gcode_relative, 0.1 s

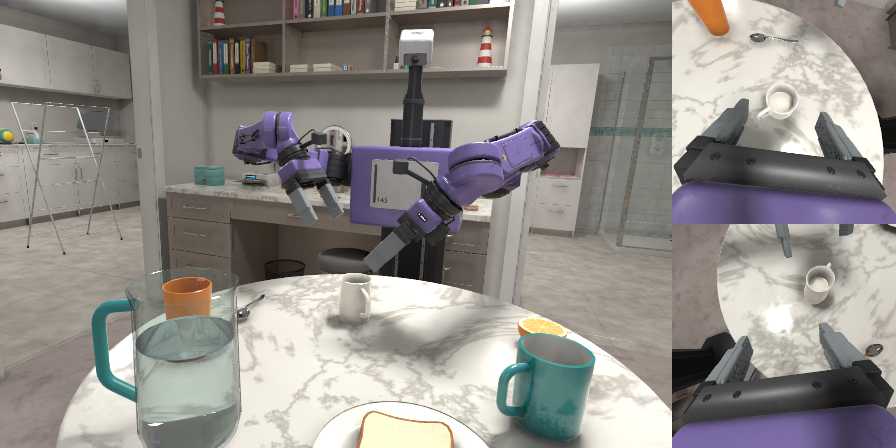R 552 -75 170, 9 57 -82, 99 -16 0, 94. L 658 83 131, 1 -67 -74, -100 2 -2, 94. Camera 1338 255 329, -91 -35 -21, -36 93 3

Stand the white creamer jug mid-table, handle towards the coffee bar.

T2 G91 G1 X-0.5 Y-2.9 Z-2.6 A0.7 B0.0 C-0.4 S94.0
